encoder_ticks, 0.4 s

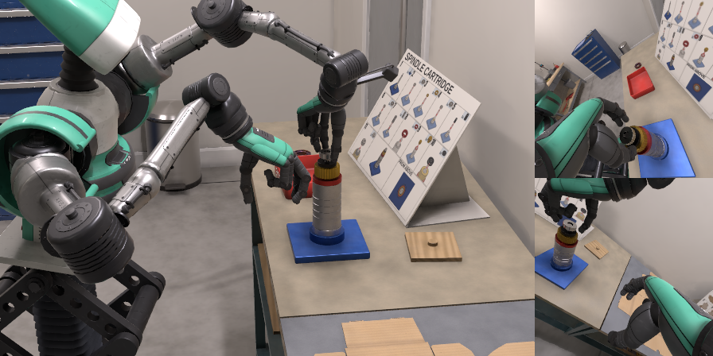R joints 94 62 -61 132 -105 90 -124, 429 -148 219, 0 0 -100, 98 19 0, 67, tips 15 6 125, 24 87 126, 6 87 126, -10 40 66, -21 39 60. L joints 133 2 -128 63 127 -115 162, 512 89 210, 1 0 -100, 49 -87 0, 43, tips 15 -18 124, 24 -76 126, 7 -75 126, -10 -40 66, -21 -39 60. Torso joints 232. Camera 600 -1528 875, -12 91 -41, 99 12 -2
3121,2751,1355,3549,851,3075,634,67,15,6,125,24,87,126,6,87,126,-10,40,66,-21,39,60,3558,2066,595,2763,3493,738,3894,43,15,-18,124,24,-76,126,7,-75,126,-10,-40,66,-21,-39,60,232

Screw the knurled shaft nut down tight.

3120,2751,1354,3548,850,3073,634,67,15,6,125,24,88,126,6,87,126,-10,40,65,-21,39,60,3563,2042,548,2719,3564,737,3934,43,15,-18,124,24,-76,126,7,-76,126,-10,-40,66,-21,-39,60,232
